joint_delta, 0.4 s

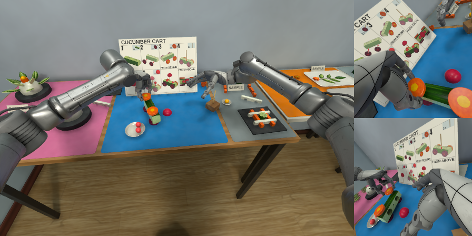R joints 58 50 -47 72 128 -51 11, 745 -152 135, -35 82 -46, 93 37 -3, 104, tips 9 -10 133, 24 110 136, 7 112 135, -11 113 131. L joints 63 37 -53 87 57 -63 30, 773 83 96, -2 -7 -100, -87 50 -2, 31, tips 13 -16 134, 16 -79 136, 7 -47 74, -11 -44 66. Torso joints 677. Base. Camera 139 -8 557, 71 -7 -71, -9 -100 0

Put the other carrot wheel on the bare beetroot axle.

Rt500500500i500502500m500499500r500501500 L495497496501487504502485t501495500i500504499m500500501r500500501 B500500500
